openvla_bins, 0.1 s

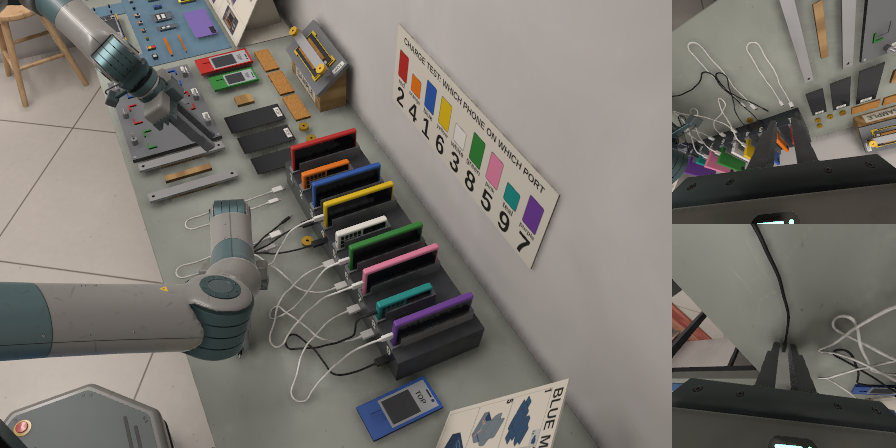R -194 239 1257, 3 97 25, 100 -4 4, 18. L -282 -186 1372, 53 50 69, -15 -74 65, 26. Base. Camera 1122, 0 -66 -75

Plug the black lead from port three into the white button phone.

128 129 128 128 128 128 35 128 128 128 128 128 128 51 128 128 128
